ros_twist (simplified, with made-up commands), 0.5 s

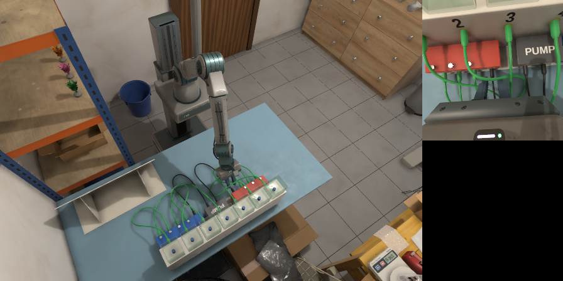R 655 -83 85, 40 0 -92, 0 -100 -1, 20. Base. Camera 1020 -444 1266, -45 29 -84, 52 85 2

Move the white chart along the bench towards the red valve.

twist: {linear: {x: -0.123, y: -0.067, z: 0.189}, angular: {x: -0.01, y: 0.00, z: -0.69}}
gripper: {position: 0.023}
cmd_vel: {linear: {x: 0.000, y: 0.000}, angular: {z: 0.000}}
